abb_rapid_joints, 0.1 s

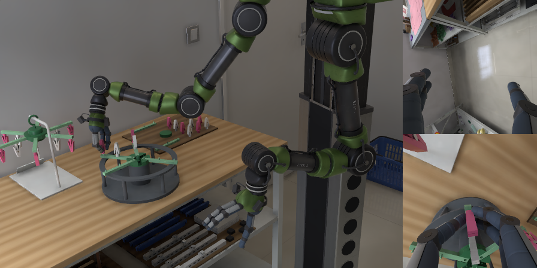R joints 32 29 78 34 -98 107, 587 -485 142, -5 -9 -99, -66 -74 10, 5, tips 0 -11 144, 12 11 146, -12 11 146. L joints 0 -20 130 0 -105 0, 431 220 124, 71 0 -71, -71 0 -71, 126, tips 0 75 145, 12 -74 147, -12 -74 147. Torso joints 695. Base. Camera 967 1251 955, -38 -83 -41, -90 44 -5
T_ROB_R: MoveAbsJ [32.2,29.4,77.5,33.6,-97.7,106.6], vmax, fine, tool0;
T_ROB_R: g_MoveTo 5.3;
T_ROB_R: Set_thumb [0.0,-11.2,144.3];
T_ROB_R: Set_index [11.5,11.3,146.0];
T_ROB_R: Set_middle [-11.5,11.1,145.9];
T_ROB_L: MoveAbsJ [-0.2,-20.1,130.0,-0.2,-104.7,0.4], vmax, fine, tool0;
T_ROB_L: g_MoveTo 126.1;
T_ROB_L: Set_thumb [0.0,75.2,145.4];
T_ROB_L: Set_index [11.5,-74.1,146.5];
T_ROB_L: Set_middle [-11.5,-74.1,146.5];
Set_torso [694.9];
Set_base [0.0,0.0,0.0];

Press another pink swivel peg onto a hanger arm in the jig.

T_ROB_R: MoveAbsJ [32.2,29.3,77.2,33.6,-97.4,106.3], vmax, fine, tool0;
T_ROB_R: g_MoveTo 0.0;
T_ROB_R: Set_thumb [0.0,3.8,137.3];
T_ROB_R: Set_index [11.5,-1.6,140.8];
T_ROB_R: Set_middle [-11.5,-3.6,139.8];
Set_base [0.0,0.1,0.0];
